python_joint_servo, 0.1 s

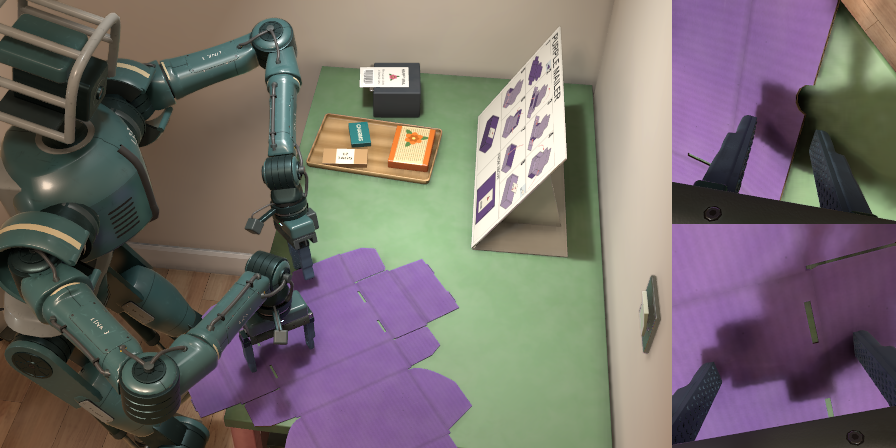R joints 89 42 -97 113 82 -87 127, 418 -163 16, 5 -8 -100, -82 -57 0, 105. L joints 102 31 -110 114 84 -55 -60, 425 30 35, 19 -28 -94, -54 77 -34, 43. Torso joints 351. Base. Camera 713 -1127 1391, -13 68 -72, 99 15 -3
right.servo_j([1.549, 0.735, -1.692, 1.970, 1.429, -1.510, 2.216])
right.gripper.move(0.105)
left.servo_j([1.772, 0.533, -1.918, 1.985, 1.463, -0.968, -1.041])
left.gripper.move(0.043)
torso.move(0.351)
base.move(0.000, 0.000, 0.000)

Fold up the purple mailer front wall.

right.servo_j([1.533, 0.722, -1.706, 1.948, 1.425, -1.504, 2.208])
left.servo_j([1.769, 0.498, -1.901, 1.937, 1.489, -0.977, -1.060])
